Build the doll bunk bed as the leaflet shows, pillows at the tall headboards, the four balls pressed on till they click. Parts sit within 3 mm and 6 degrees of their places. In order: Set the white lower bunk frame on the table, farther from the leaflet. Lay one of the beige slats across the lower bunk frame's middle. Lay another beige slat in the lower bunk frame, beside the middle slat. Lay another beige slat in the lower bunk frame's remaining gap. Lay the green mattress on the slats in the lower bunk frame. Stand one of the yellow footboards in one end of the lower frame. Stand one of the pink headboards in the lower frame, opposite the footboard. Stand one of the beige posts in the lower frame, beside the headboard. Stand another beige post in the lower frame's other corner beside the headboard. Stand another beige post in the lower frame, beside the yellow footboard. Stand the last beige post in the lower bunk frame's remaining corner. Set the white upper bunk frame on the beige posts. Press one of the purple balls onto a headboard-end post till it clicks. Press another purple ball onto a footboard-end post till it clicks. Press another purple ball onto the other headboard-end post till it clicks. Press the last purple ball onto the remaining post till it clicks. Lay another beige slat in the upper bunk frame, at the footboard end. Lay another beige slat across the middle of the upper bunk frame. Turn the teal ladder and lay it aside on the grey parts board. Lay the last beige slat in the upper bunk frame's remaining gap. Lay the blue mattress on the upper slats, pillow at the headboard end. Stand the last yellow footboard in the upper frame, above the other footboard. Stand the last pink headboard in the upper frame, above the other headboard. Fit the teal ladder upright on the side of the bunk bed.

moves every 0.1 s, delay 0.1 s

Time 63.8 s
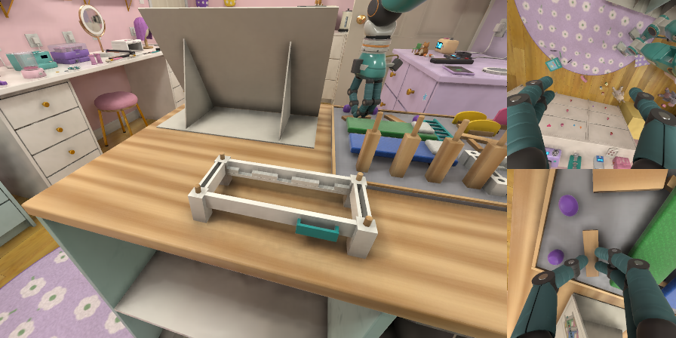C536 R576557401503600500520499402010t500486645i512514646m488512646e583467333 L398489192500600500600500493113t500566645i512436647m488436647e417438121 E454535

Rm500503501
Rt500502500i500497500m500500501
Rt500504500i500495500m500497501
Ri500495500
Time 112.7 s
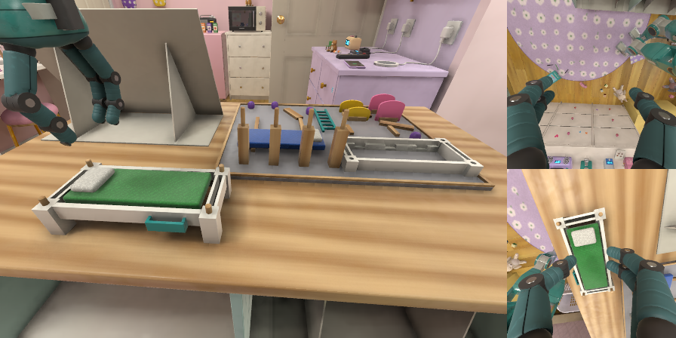C536 R449528320500600501526499597041t500471645i512528647m488528647e522459330 L398490192500600500600500493113t500566645i512436647m488436647e417439121 E454535

R544484528500529500500t500508498i500493498m500493498
R546489529499531499500t500503500i500498500m500498500
R547494529499531499500t500508499i500493499m500493499e546490507
R547498530500531500500t500512496i500490497m500490497e546491504
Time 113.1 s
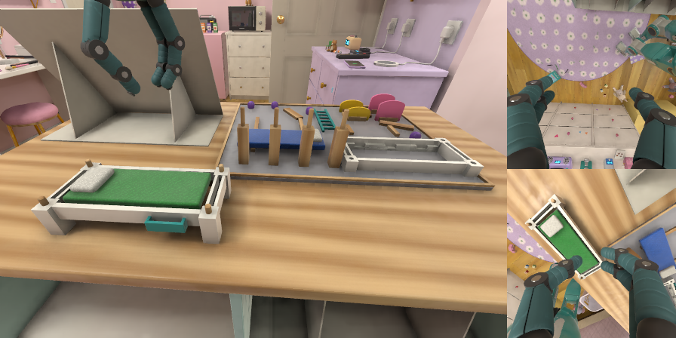C536 R468519332501600501564499577024t500479644i512521646m488520646e542453335 L398490192500600500600500493113t500566645i512436647m488436647e417439121 E454535

R547500530500531500500t500500501i500499500m500499500e546494501
R547500530500530500500t500504499i500496499m500496499e543495498
R547500531500530500500t500495503i500504502m500504502
R546501530499531500500
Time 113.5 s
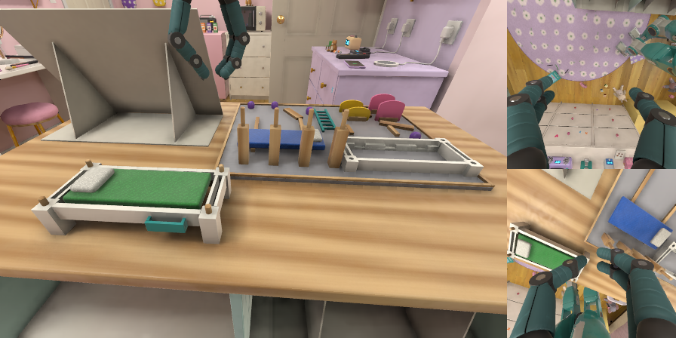C536 R488519345501600501592499540014t500485644i512515645m488515645e562450336 L398490192500600500600500493113t500566645i512436647m488436647e417439121 E454535

R546501530499531500500
R547500531500531500500i500501501
R546499530501530500500t500499500
R546500530500530499500
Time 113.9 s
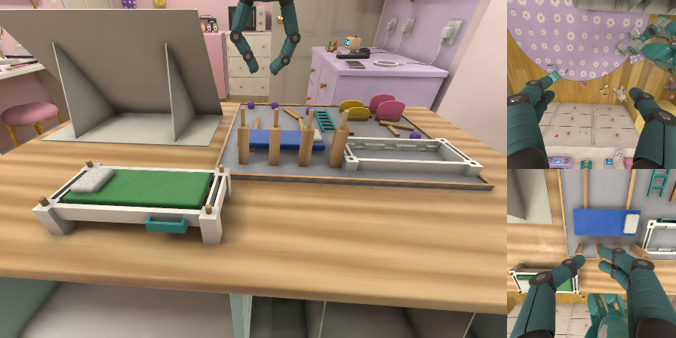C536 R509519358500600500600500494019t500482646i512518646m488518646e578449333 L398490192500600500600500493113t500566645i512436647m488436647e417439121 E454535

R546500530500531499500
R546501530500531500500
R547500530500531500500
R547501531500531500500
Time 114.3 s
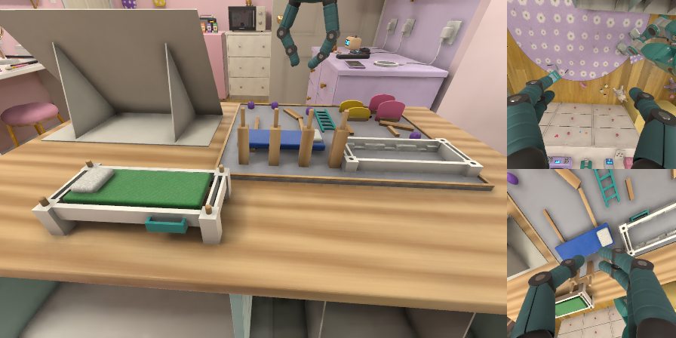C536 R529519371501600500587499450020t500481646i512518647m488518646e589448328 L398490192500600500600500493113t500566645i512436647m488436647e417439121 E454535

R546503530500530500500
R546506530500530499500
R546510530500530499500
R545514530501530499500e500504501
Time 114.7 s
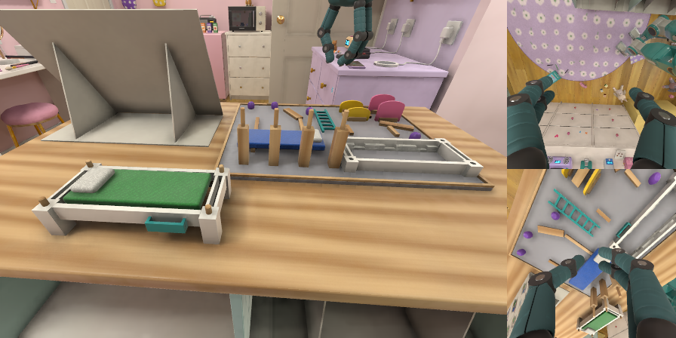C536 R550520384501600500555499417020t500481646i512518647m488518646e595448326 L398490192500600500600500493113t500566645i512436647m488436647e417439121 E454535

R543521529501529500500e495505504
R539529526500527500500e491514508
R532538522500523499500e488520509
R524546516500519499500
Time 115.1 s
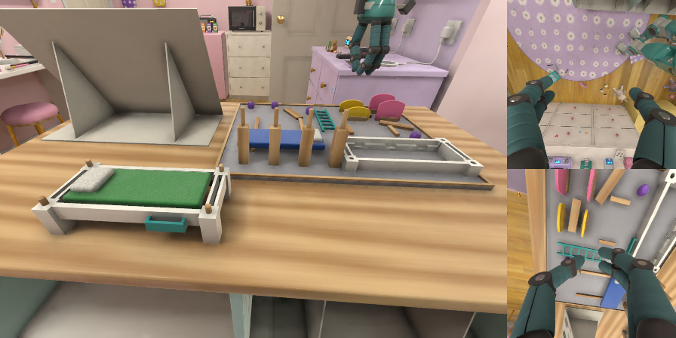C536 R569529396502600499515499401020t500481646i512518647m488518646e593452328 L398490192500600500600500493113t500566645i512436647m488436647e417439121 E454535

R513541510501513500500
R506531504501507500500
R501517501501503500500
R500506500
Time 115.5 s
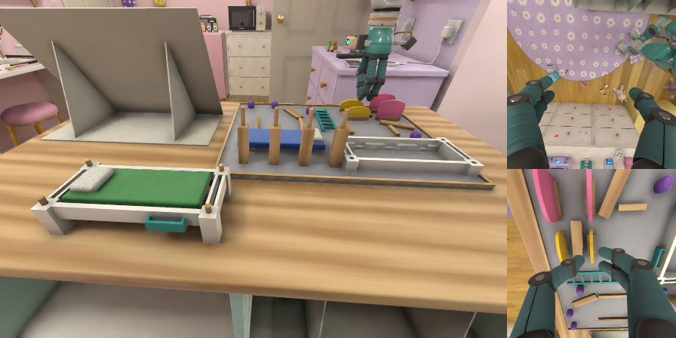C536 R576545400502600499494499400020t500481646i512518647m488518646e588461331 L398489192500600500600500493113t500566645i512436647m488436647e417438121 E454535

hold
hold
R500506500500500499500
R500513500
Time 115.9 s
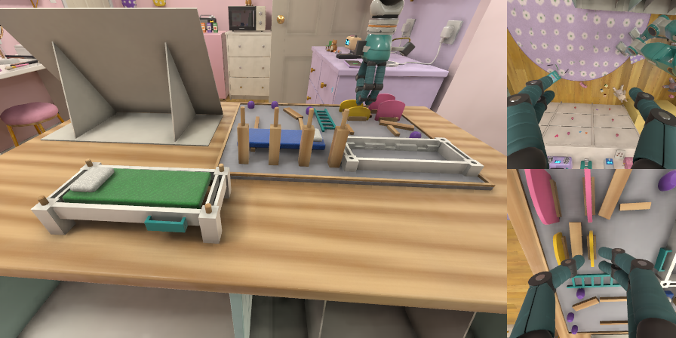C536 R576547400502600500493500400020t500481646i512518647m488518646e588462331 L398489192500600500600500493113t500566645i512436647m488436647e417439121 E454535

R499515499
R499512500
R500507500
hold
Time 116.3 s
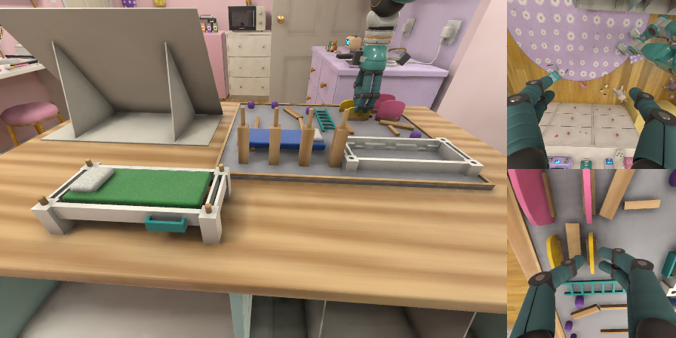C536 R576552400503600500493500400020t500481646i512518647m488518646e586465332 L398489192500600500600500493113t500566645i512436647m488436647e417439121 E454535

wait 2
Rt500505500i500495500m500496500
hold
Rt500505500i500494500m500496500
Rt500505500i500494500m500496500
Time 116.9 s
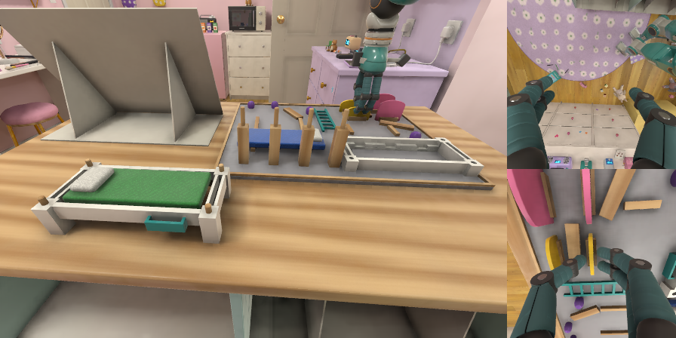C536 R576553400503600500493500400014t500484646i512515647m488516646e586465332 L398489192500600500600500493113t500566645i512436647m488436647e417439121 E454535

Rt500505500i500494500m500496500
Rt500505500i500494500m500496500
Rt500503500i500499499m500496500
Rt500500499i500499499m500495500
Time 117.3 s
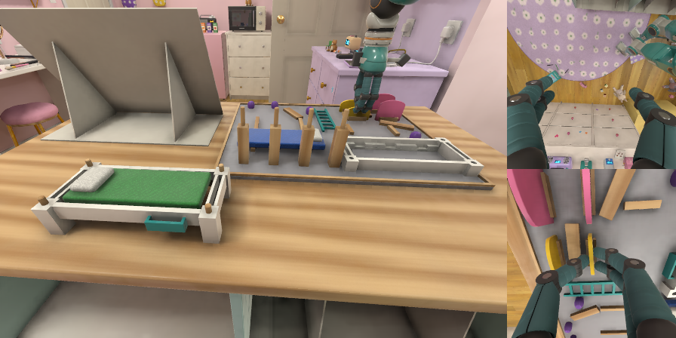C536 R576553400503600500493500400004t500489646i512510648m488511646e586465332 L398489192500600500600500493113t500566645i512436647m488436647e417439121 E454535

Rt500502499i500497499m500499500
Rt500508497i500493498m500497498
Rt500513495i500490496m500494497
Rt500515493i500488495m500491496
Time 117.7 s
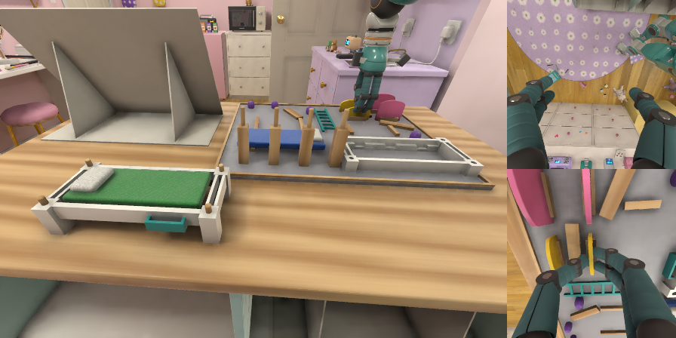C536 R576553400503600500493500400003t500490646i512509647m488510647e586465332 L398489192500600500600500493113t500566645i512436647m488436647e417439121 E454535

Rt500513494
R500493500500499500500
R499480500m500491496
R495464496499496500500
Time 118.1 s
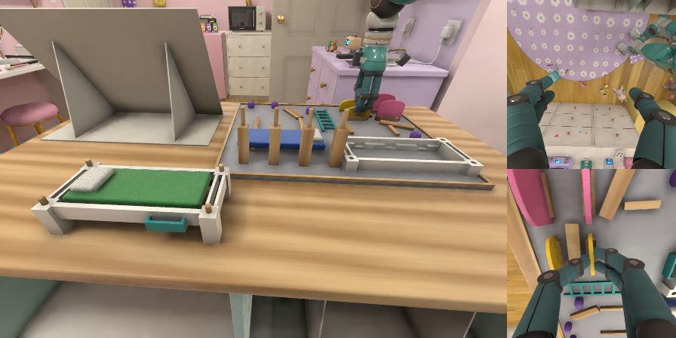C536 R576552400503600500494500400001t500491645i512509647m488510646e586464332 L398489192500600500600500493113t500566645i512436647m488436647e417439121 E454535

R489450489498492500500
R482449481498489499500
R476456474497487499500
R478471478497488499500
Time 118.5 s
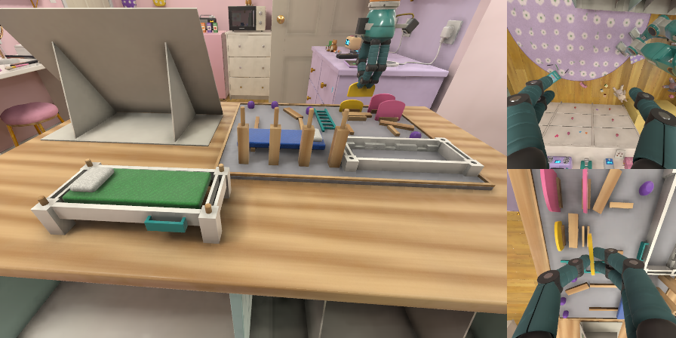C536 R571533396503600498504498400001t500491645i512509647m488510646e592454328 L398489192500600500600500493113t500566645i512436647m488436647e417439121 E454535

R489487489
hold
hold
hold
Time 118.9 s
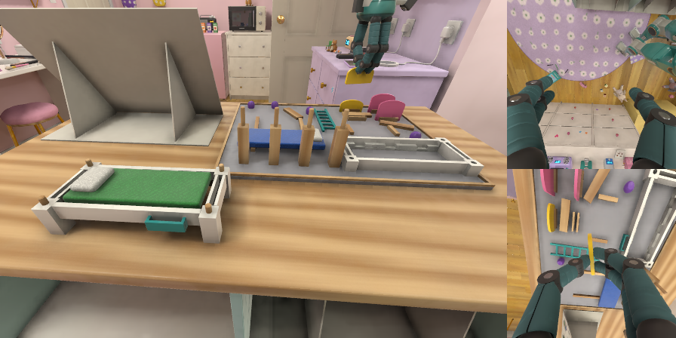C536 R565526390505600496515496401001t500491645i512509647m488510646e594450326 L398490192500600500600500493113t500566645i512436647m488436647e417439121 E454535

R485493485499493499500
R470486470497486499500
R461485462497482498500
R458489459497480498500
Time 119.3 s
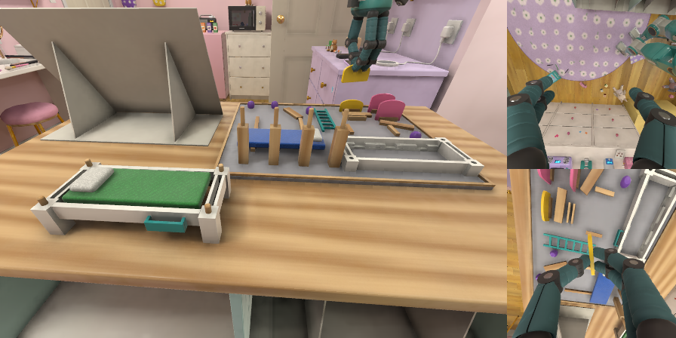C536 R559523384506600495524494403001t500491645i512509647m488510646e595448325 L398489192500600500600500493113t500566645i512436647m488436647e417439121 E454535

R457493457496479497500e492495503
R456496456496479497500e485496507
R456498457496479497500
R456501457496479497500
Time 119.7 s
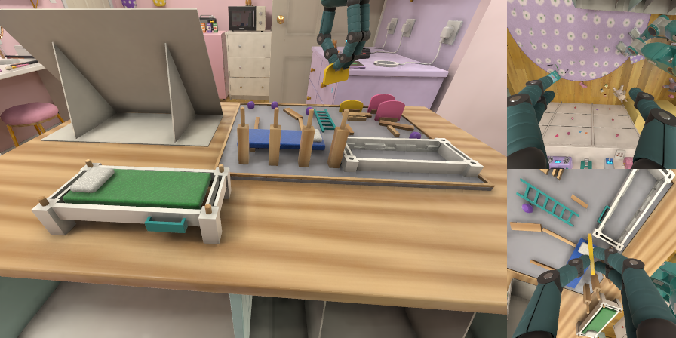C536 R540519366512599493552488416001t500491645i512509647m488510646e592446326 L398490192500600500600500493113t500566645i512436647m488436647e417439121 E454535

R455500457497479497500
R457500457498479496500
R456500456498479496500
R456500457498480496500e455501511
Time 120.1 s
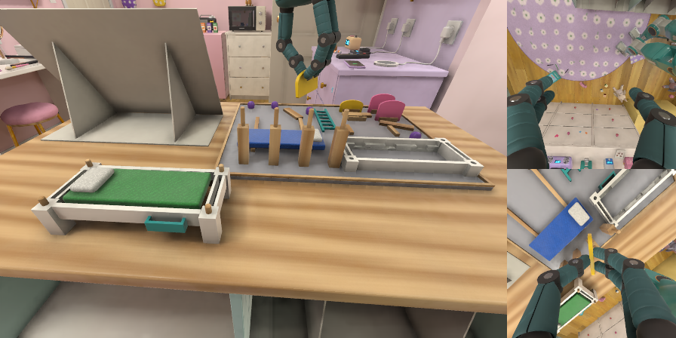C536 R521519347519598494575481437001t500491645i512509647m488510646e581448332 L398490192500600500600500493113t500566645i512436647m488436647e417439121 E454535

R456502457498480496500
R456505457499479496500
R457512457499479496500
R459519459499481496500
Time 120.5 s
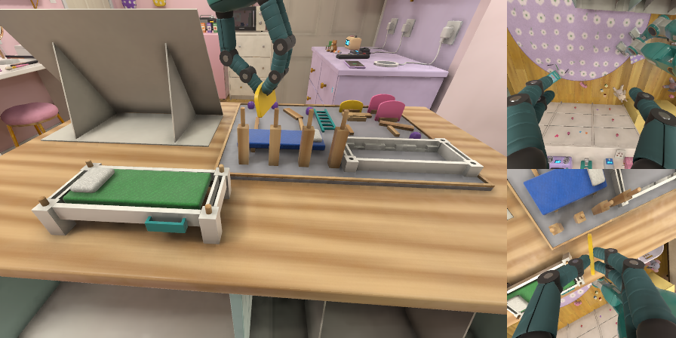C536 R502521329526596499590475463001t500491645i512509647m488510646e559449336 L398490192500600500600500493113t500566645i512436647m488436647e417439121 E454535

R465532466500483496500
R472541473500486497500e453521494
R483539484500490499500
R493530494500495500500
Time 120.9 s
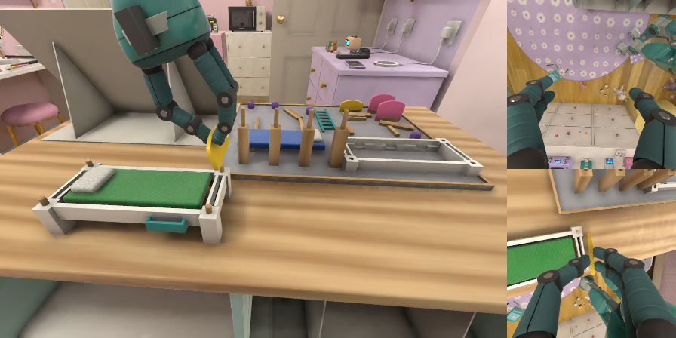C536 R487533313532595506594469487001t500491645i512509647m488510646e536457334 L398490192500600500600500493113t500566645i512436647m488436647e417439121 E454535

R499516499
R500506499
R500501500
hold
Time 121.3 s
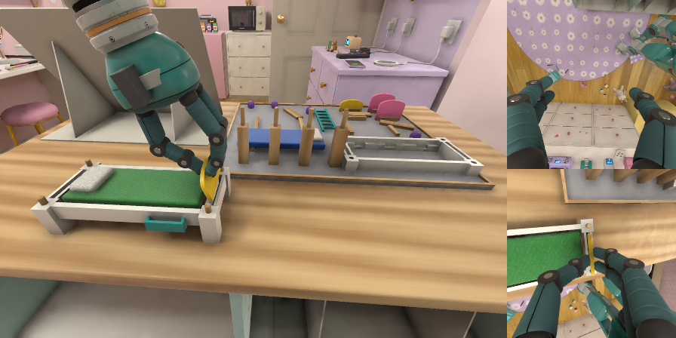C536 R485541312532595507595469492001t500491645i512509647m488510646e532461334 L398489192500600500600500493113t500566645i512436647m488436647e417438121 E454535

hold
R500501500501501498500m500490495
R499503500503503496500
R498504500
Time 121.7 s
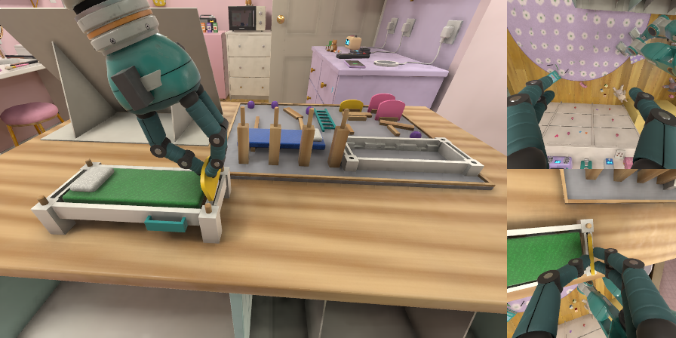C536 R485541312533594508594468491001t500491645i512509647m488509646e531462334 L398489192500600500600500493113t500566645i512436647m488436647e417438121 E454535

R499504500
R499502500
R498501500
R500500500500500505500
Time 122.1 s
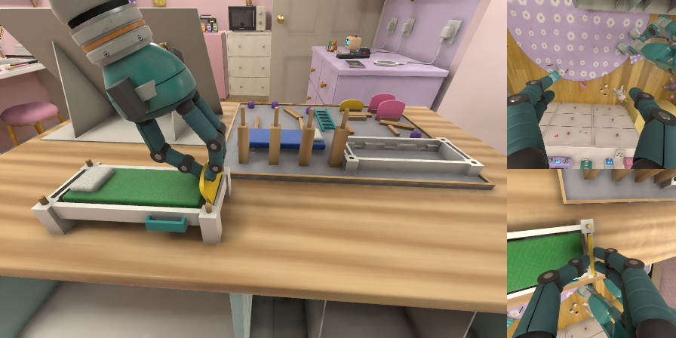C536 R484543312535593509593466488001t500491645i512509647m488509646e529463333 L398489192500600500600500493113t500566645i512436647m488436647e417438121 E454535

R503500500500499509500
R505500500501499511500
R505501499501499511500
R505501498500499510500
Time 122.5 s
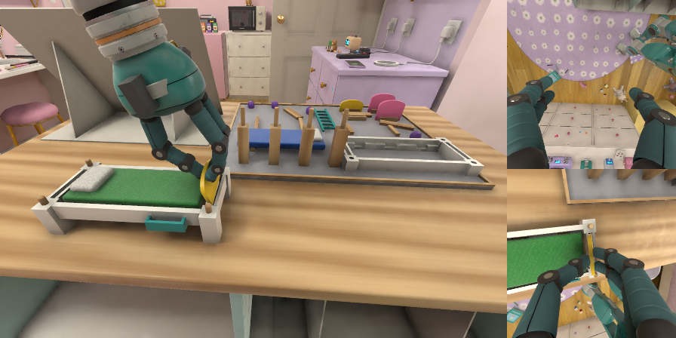C536 R485543312525596510596476489001t500491645i512508647m488510646e535462335 L398489192500600500600500493113t500566645i512436647m488436647e417438121 E454535

R504501498498499508500
R503501501495500508500
R503502503493500507500
R503503503495500504500
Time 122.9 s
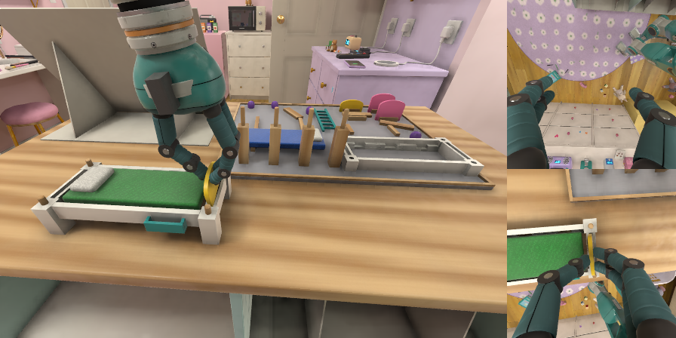C536 R486543311512599507599489490001t500491645i512509647m488510646e544461337 L398489192500600500600500493113t500566645i512436647m488436647e417438121 E454535

R501502501
hold
hold
R501504499502500502500
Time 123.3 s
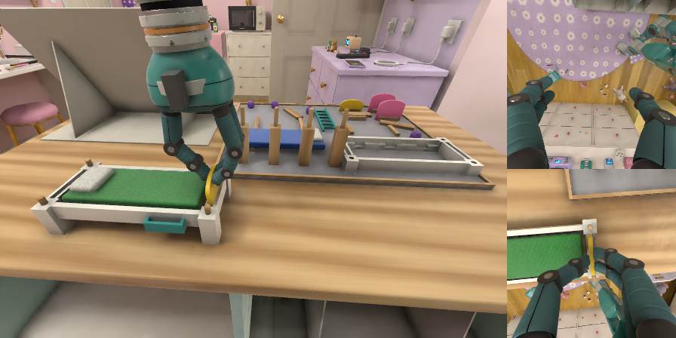C536 R487544312508600503599492491001t500491645i512509647m488509646e548462337 L398489192500600500600500493113t500566645i512436647m488436647e417438121 E454535

R502508499503501503500
R502508499502501502500
R501505500
hold
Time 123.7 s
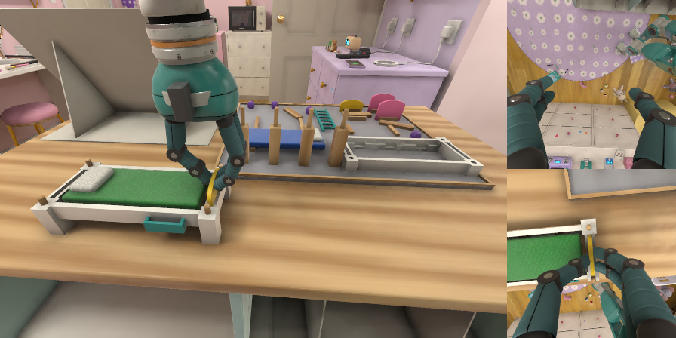C536 R487546312505600506599495490001t500491645i512509647m488509646e548463337 L398489192500600500600500493113t500566645i512436647m488436647e417438121 E454535

hold
Rt500509496i500491496m500493497
Rt500503499i500497499m500498499
R500500500t500499500i500501500m500501500
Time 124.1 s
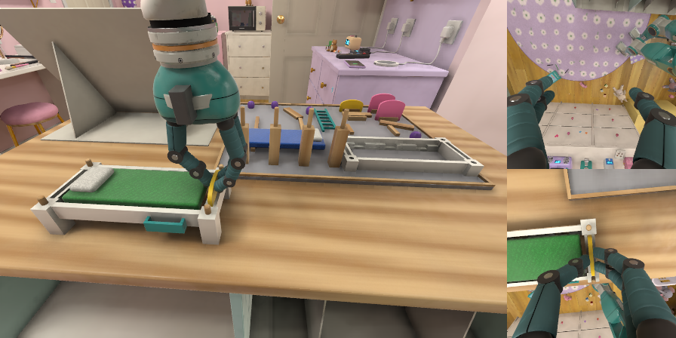C536 R487547312505600506599495490001t500491645i512509647m488509646e549463337 L398489192500600500600500493113t500566645i512436647m488436647e417438121 E454535

Rt500498500i500502500m500502500
Rt500497500i500503500m500503500
Rt500496500i500504500m500504500
Rt500494500i500506500m500505501
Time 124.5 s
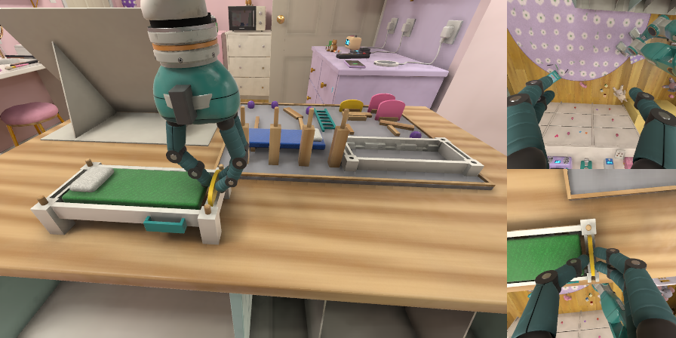C536 R487547312505600506599495490007t500488646i512511647m488512646e549463337 L398489192500600500600500493113t500566645i512436647m488436647e417438121 E454535

Rm500503501
Ri500502499
hold
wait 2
R500487500500501500500t500498500i500502500m500502500
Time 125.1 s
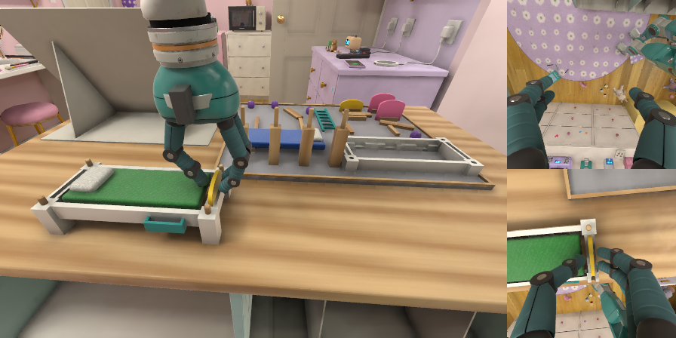C536 R487547312505600506599495490016t500483646i512516646m488516647e549463337 L398489192500600500600500493113t500566645i512436647m488436647e417438121 E454535

R502473501500502500500
R512462509500506501500
R525459519500510500500e538472498
R536467529499515500500e549474495
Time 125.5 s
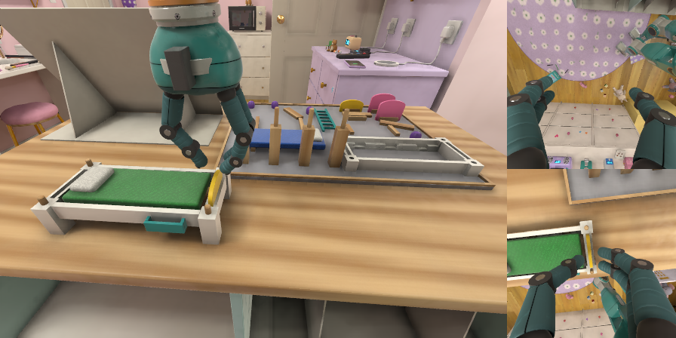C536 R490537313505600506599496485020t500481646i512517646m488518647e553458337 L398489192500600500600500493113t500566645i512436647m488436647e417438121 E454535

R543480535499518500500
R548492538499519500500
R548496538500518501500
R548499539500519501500
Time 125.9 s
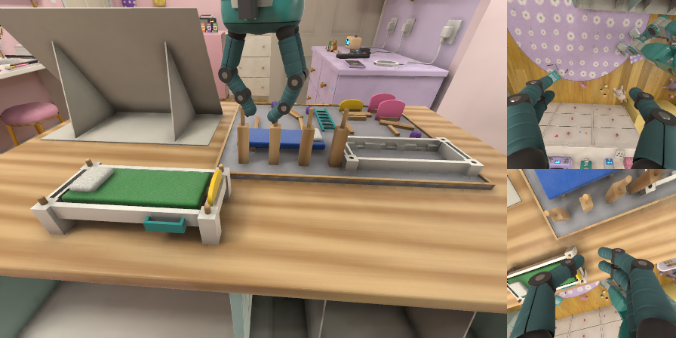C536 R507527327505600503592496461020t500481646i512518646m488518647e576449334 L398489192500600500600500493113t500566645i512436647m488436647e417438121 E454535

R548500540500519500500
R547500539500519500500
R547500539500519501500
R548500539500519501500
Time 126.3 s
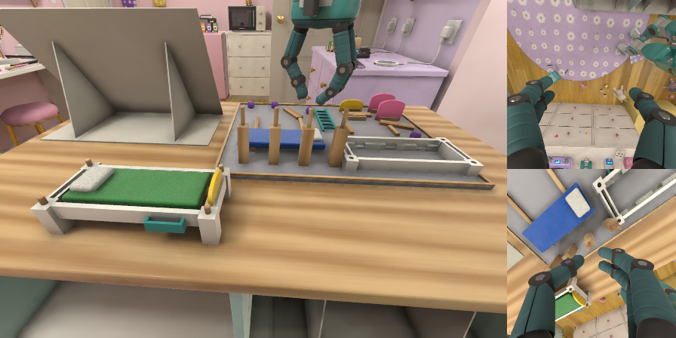C536 R528526344505600502578497437020t500481646i512518646m488518647e595446325 L398489192500600500600500493113t500566645i512436647m488436647e417438121 E454535

R549500539500519500500
R548500539500519500500
R547501539501519501500
R548501539501519501500
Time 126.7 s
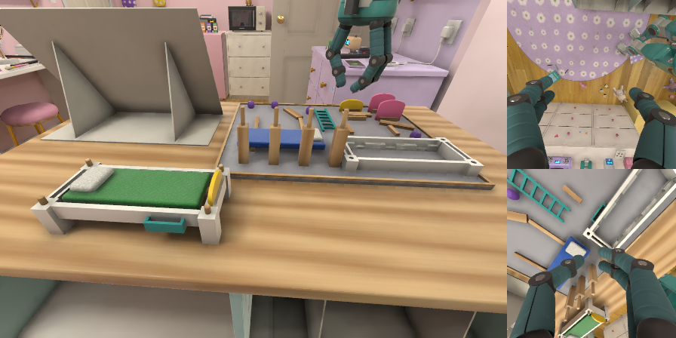C536 R550526361505600500557497418020t500481646i512518646m488518647e604444319 L398489192500600500600500493113t500566645i512436647m488436647e417438121 E454535

R549500539501519500500
R548500540501519500500
R547501539500519500500
R547504539500519500500
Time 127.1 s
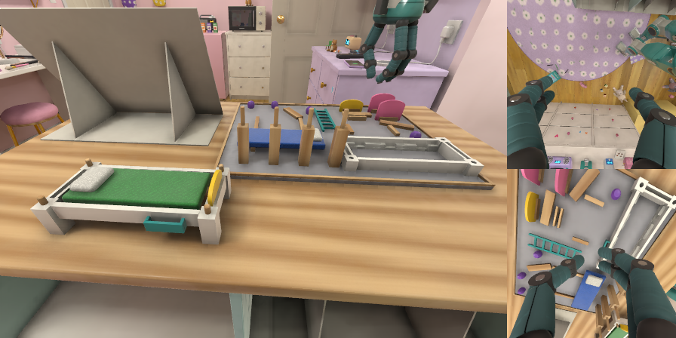C536 R571526378504600500531499405020t500481646i512518646m488518647e606444317 L398489192500600500600500493113t500566645i512436647m488436647e417438121 E454535

R547509539501518500500
R543521535501517500500e480517518
R536531530501515500500
R521531520502510500500
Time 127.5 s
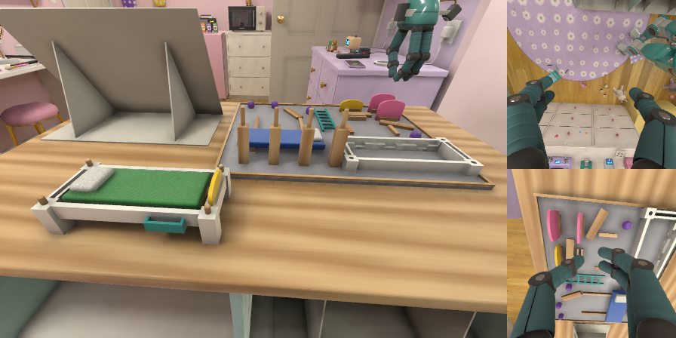C536 R591532393503600498504498400020t500481646i512518646m488518647e600451323 L398489192500600500600500493113t500566645i512436647m488436647e417439121 E454535

R510530508501505499500
R503517503
hold
hold
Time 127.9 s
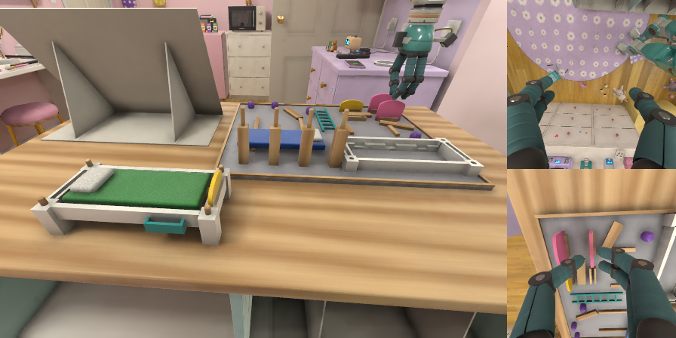C536 R597543398503600499494499400020t500481646i512518646m488518647e594459328 L398490192500600500600500493113t500566645i512436647m488436647e417439121 E454535

hold
hold
R499508499
R499516499500501500500
R499518499
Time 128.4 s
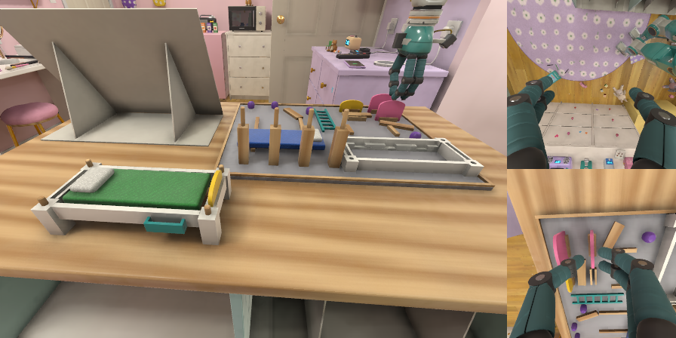C536 R597544398503600500494500400020t500481646i512518646m488518647e594460328 L398490192500600500600500493113t500566645i512436647m488436647e417439121 E454535

R499514500
R500508501
hold
hold
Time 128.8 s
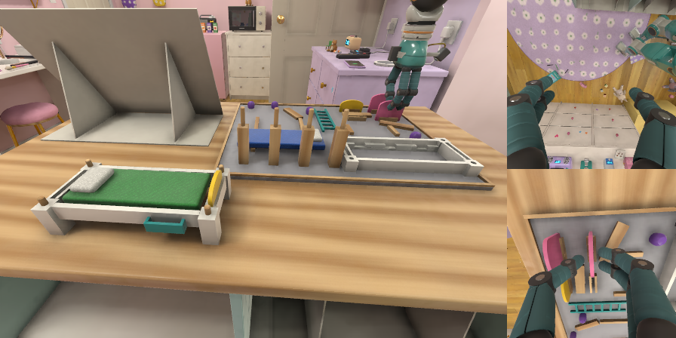C536 R597550398503600499494499400020t500481646i512518646m488518647e593463329 L398490192500600500600500493113t500566645i512436647m488436647e417439121 E454535

R500500499
hold
R500500500
Rt500505500i500496500m500495500
Rt500506500
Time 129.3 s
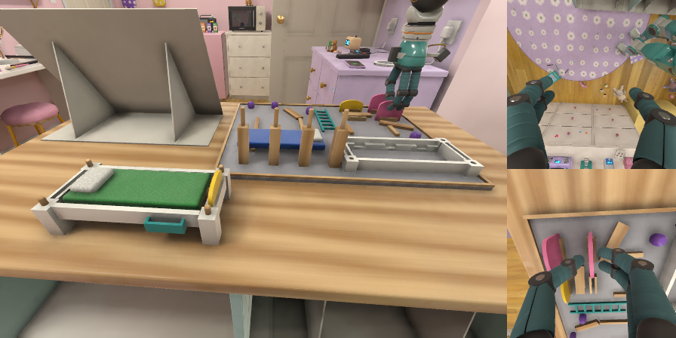C536 R597550398503600499494500400020t500481646i512518646m488518647e593463329 L398490192500600500600500493113t500566645i512436647m488436647e417439121 E454535

Rt500506500i500495500m500494500
Rt500506500i500495500m500494500
Rt500506500i500495500m500494500
Rt500506500i500495500m500494500
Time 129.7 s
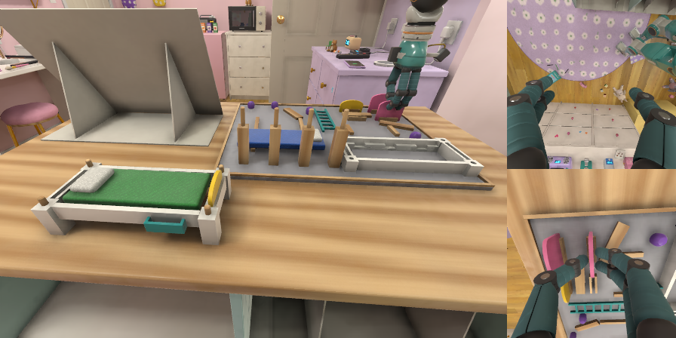C536 R597550398503600499494500400009t500487646i512513646m488513647e593463329 L398490192500600500600500493113t500566645i512436647m488436647e417439121 E454535

Rt500501499i500495500m500499499
Rt500505497i500497498m500495497
Rt500510495i500494497m500492496
Rt500515493i500492496m500489496
